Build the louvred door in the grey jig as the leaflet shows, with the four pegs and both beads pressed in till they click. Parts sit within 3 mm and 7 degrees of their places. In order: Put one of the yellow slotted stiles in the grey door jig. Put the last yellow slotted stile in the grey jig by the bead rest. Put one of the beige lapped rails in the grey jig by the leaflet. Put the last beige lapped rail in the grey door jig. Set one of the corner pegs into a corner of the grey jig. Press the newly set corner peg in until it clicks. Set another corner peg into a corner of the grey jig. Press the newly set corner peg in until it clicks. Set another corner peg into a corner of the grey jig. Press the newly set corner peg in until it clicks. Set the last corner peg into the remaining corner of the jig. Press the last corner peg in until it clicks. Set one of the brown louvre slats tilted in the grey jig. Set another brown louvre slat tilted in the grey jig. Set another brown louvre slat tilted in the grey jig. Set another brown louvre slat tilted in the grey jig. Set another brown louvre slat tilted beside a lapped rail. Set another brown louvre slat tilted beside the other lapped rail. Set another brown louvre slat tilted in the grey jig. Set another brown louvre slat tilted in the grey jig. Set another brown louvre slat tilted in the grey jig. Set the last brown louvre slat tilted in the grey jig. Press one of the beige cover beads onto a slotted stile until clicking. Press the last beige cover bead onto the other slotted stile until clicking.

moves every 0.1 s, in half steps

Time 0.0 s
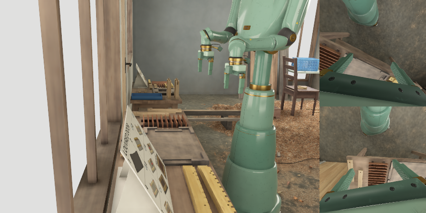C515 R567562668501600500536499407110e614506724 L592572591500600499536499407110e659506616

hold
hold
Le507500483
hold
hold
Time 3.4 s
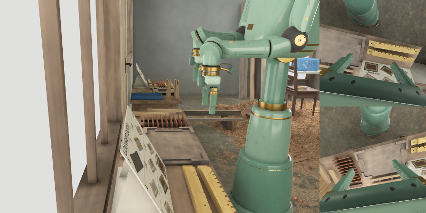C515 R546562586500600499506499400110e607506626 L547572506500600499506499400110e618506507

hold
R490496512 L498496491500510500500
R481492533 L496488487500520500500
R468488561 L493482484500528500500
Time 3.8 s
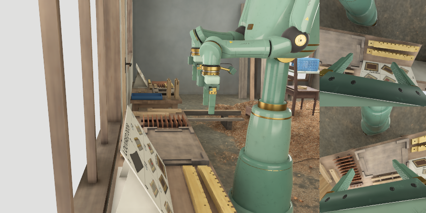C515 R544561589500600499506499400110e607506628 L546571504500600499499499400110e618506506

R454486583500500500460 L492480480500534500460
R445484593500500500460 L490480476500538500460
R443482595502500500460 L491480474500538500460
R443480595502500500489 L490480476502536500489
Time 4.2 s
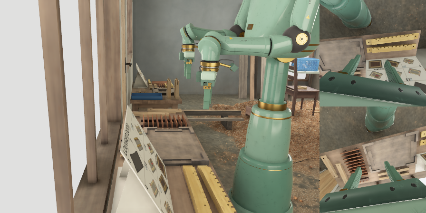C515 R534558608500600499506499400066e601503637 L544567500500600499472499404066e616506500

R445480597 L492480476500536500500
R444480599 L492480476500536500500
R444480599 L492480476500538500500
R445480597 L490480476500538500500
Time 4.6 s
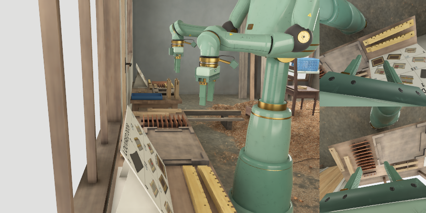C515 R522554629501600499506499400064e593498646 L542562495500600499447499415064e615505494

R445482595 L490480476500536500500
R445480597502502502500 L490480476500536500500
R445480597 L492480476500538500500
R445480595 L492480476500538500500
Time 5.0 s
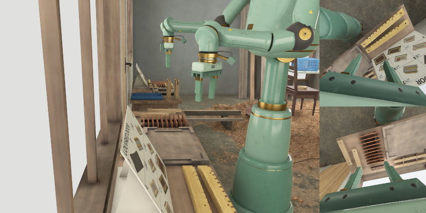C515 R510551650500600499506499400064e582490653 L540558490500600499425499433064e613503488

R448482590502500500500 L492480476500536500500
R460486570 L490478476500536500500
R475490544 L490480476502536498500
R490494522 L493480474502536498500
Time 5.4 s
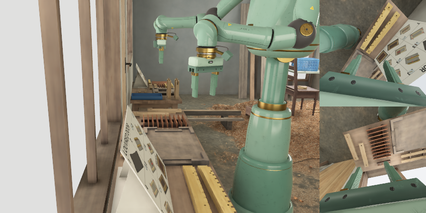C515 R501548665501600499506499400064e572481656 L538554485500600500410500456064e610501482

L493480474500536500500
L492478476500538502500
L492480478500536500500
L492482480500530500500
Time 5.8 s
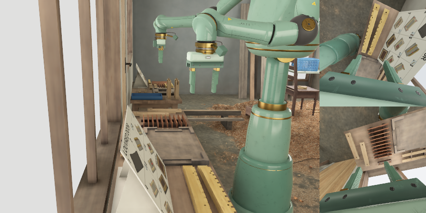C515 R501547666500600500506500400064e572481656 L536549479500600500402500482064e608498476

L495486485500524500500
L498492491500514500500
hold
hold
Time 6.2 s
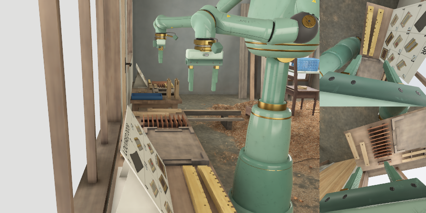C515 R501548666500600500506500400064e572481656 L535548477500600500400500494064e607497474

hold
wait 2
Re501506504 Le500506500
L502498498
Re503514505 Le500514500
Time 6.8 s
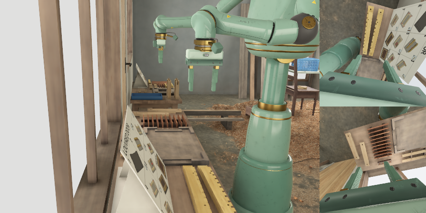C515 R501548666500600500506500400064e572482657 L535548477500600500400500494064e607498474

R500498500e503518505 Le498518500
Re503524505 Le496520499
Re504522503 Le496518497
R500498498e502524502 L500498500e496522497
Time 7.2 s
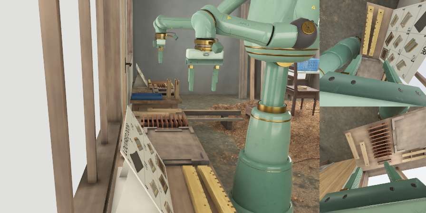C515 R501548666500600500506500400064e573486658 L535548477500600500400500494064e607502473

Re501526504 Le494524497
Re501530504 Le495526495
Re501532504 Le493528495
Re501532504 Le493528493
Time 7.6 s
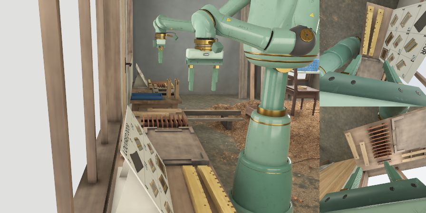C515 R501547665500600500506500400064e573492659 L535547477500600500400500494064e606508473

Re499534504 Le492528490
Re497536504 Le490528488
Re497536504 Le489528484
R500498498e496536501 Le488524477
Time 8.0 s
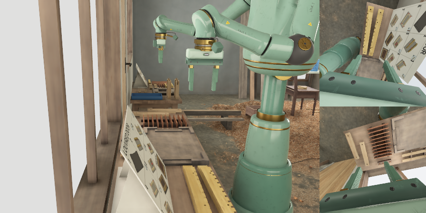C515 R501547666500600500506500400064e573500660 L535547477500600500400500494064e604514470

Re494536501 Le487520471
Re494536501 Le488516467
Re492534500 L500500498e487512463
Re492534500 Le487508461
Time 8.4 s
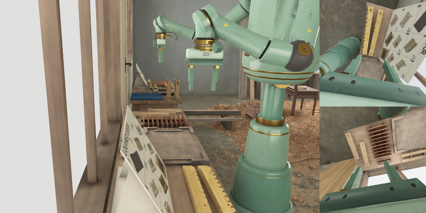C515 R501547665500600500506500400064e572508660 L535547477500600499400500494064e601518463

R502500500e492534500 Le487506461
Re490532500 Le487504463
Re490530500 Le486504465
R502500498e489530504 Le488504467
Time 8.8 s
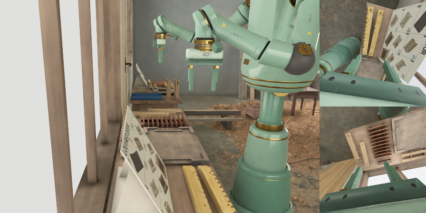C515 R501547666500600500506500400064e570515660 L535547477500600499400500494064e599519455

Re491528506 Le488504469
Re490522512 Le487502471
R500500500e492516523 Le486502475
Re494510531 Le488504477
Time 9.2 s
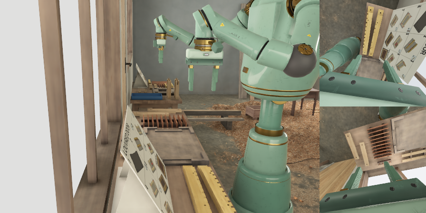C515 R501547665500600500506501400064e568520663 L535547477500600500400500494064e596519449

Re495506536 Le488504477
R502500500e497504536 Le488504479
R504502501e498504534 Le487504481
Re496504530 Le489504482
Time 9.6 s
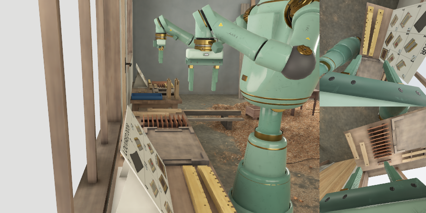C515 R501547666499600501506501400064e568521671 L535547477500600500400500494064e593520445

R502500498e495502528 Le489504484
R500500498498500498500e495502526 L500500498e489504484
R500502500e494502523 Le489506486
Re496504520 Le490506488
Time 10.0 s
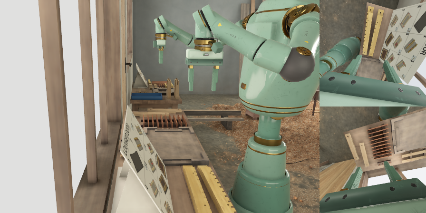C515 R501548665500600501506501400064e567522676 L535548477500600500400500493064e591521441

R502500500e497504516 Le492504490
Re498504512 Le493502493
Re498504508 Le495504495
Re498502508 Le497504495
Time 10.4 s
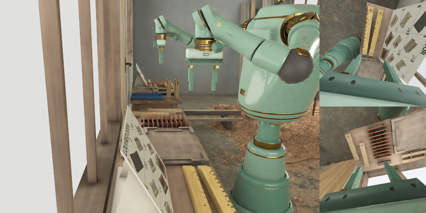C515 R501547666500600500506500400064e566523679 L535547477500600500400500493064e589522440

hold
Re499504504 L500502500e496502497
R502500500 Le496502497
R502502500500502500500
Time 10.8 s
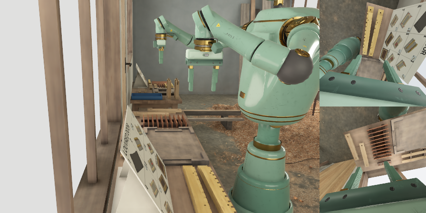C515 R501548665500600500507500400064e566523680 L535548477500600500400500493064e589522439

hold
hold
L502500500
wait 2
R500502500 L500502500
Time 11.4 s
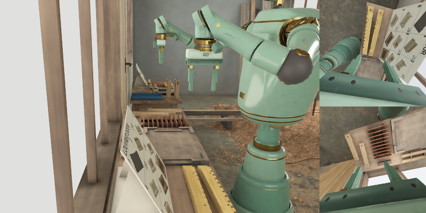C515 R501548666500600500506500400064e566523680 L535548477500600500400500493064e589522439

R500508500e502494509 L500506500e501496496
R500518500e507492518 L500516500e504494491
R502528500e506498520 L502526500e504500489
R502536500e506508520 L502536500e504510489
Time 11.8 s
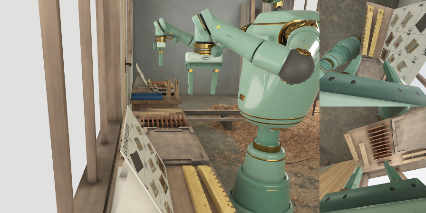C515 R501551665500600501506501400064e567523683 L535551477500600500400500493064e589522437

R500544500498500500500e505518517 L500544500e502520490
R500552500e503526515 L500552500e502528490
R500554500e504532513 L500554498e502532492
R502548500e502532511 L500548500e499534494
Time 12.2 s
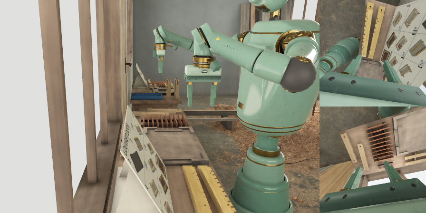C515 R501562666500600500506500400064e568528686 L535562477500600500400500494064e590528435

R502542500e500532508 L500540500500500500500e497532495
R500538500e498530508 L502536500e497530495
R500540500e497532507 L502540500e497532495
R500542500e498534508 L500544500e497536495
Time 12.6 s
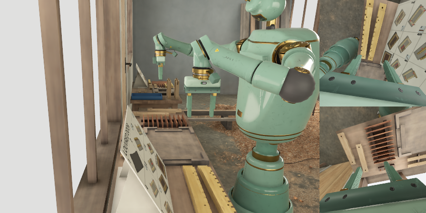C515 R500571665500600500506500400064e568535688 L535571477500600500400500494064e589535434

R502540500500500498500e498534508 L500542498e497536495
R502542500e497536507 L500540498e497536495
R502544500e498538508 L502544500e495538495
R500546500e498540508 L500548500500500498500e495540495
